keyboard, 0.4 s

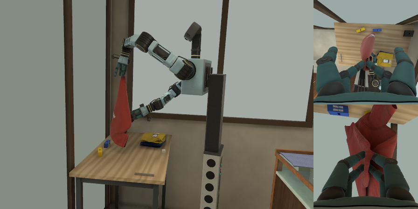R -176 378 1732, -90 41 -12, 13 0 -99, 0, tips 18 -6 132, 19 10 132, -19 8 132, -19 -8 132. L -254 81 1712, -21 98 1, 8 1 100, 112, tips 19 71 129, 19 -70 129, -19 -8 128, -19 8 128. Base. Camera 1450, 1 16 99, 100 -4 0

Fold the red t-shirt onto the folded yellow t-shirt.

R> d2 r2 s5 ring 0 0 1 L> d3 r2 s7 B -81 37 8.9
